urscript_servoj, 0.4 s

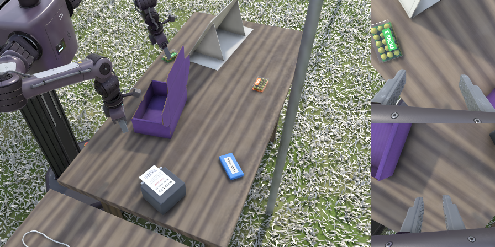R joints 123 58 -124 120 -73 7 -56, 435 -252 165, 10 2 -99, 42 -91 3, 28. L joints 113 55 -122 115 -73 -7 0, 472 274 130, 21 12 -97, 53 -85 1, 79. Torso joints 743. Base. Camera 891 -1109 1156, -17 66 -73, 98 19 -6
servoj([2.1458, 1.0132, -2.1691, 2.0996, -1.2707, 0.1224, -0.9737]) # right
rq_move(191) # right
servoj([1.9776, 0.9630, -2.1227, 2.0147, -1.2663, -0.1285, -0.0019]) # left
rq_move(72) # left
set_torso([0.743])
set_base([0.000, 0.000, 0.0000])

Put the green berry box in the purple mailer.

servoj([2.2419, 1.1097, -2.2252, 2.0607, -1.4005, 0.2229, -1.3793]) # right
servoj([1.9981, 1.1353, -2.1432, 1.9593, -1.3453, -0.1234, 0.0676]) # left
set_base([0.000, 0.000, 0.0003])
